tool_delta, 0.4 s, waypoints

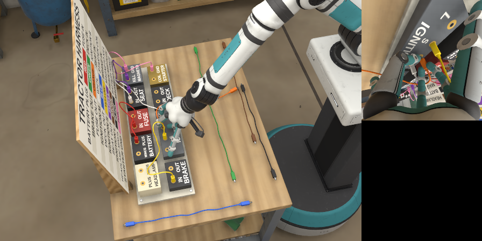R -108 1105 711, -55 83 9, -82 -56 14, 20, tips 0 -17 147, 112 -36 130, 11 15 147, -11 14 147, -112 -37 130. Base. Camera 1171, -4 84 55, 100 5 0

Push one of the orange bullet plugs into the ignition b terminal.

R499497499509500500485t500500500i501500499m484497494r516498494l500500500
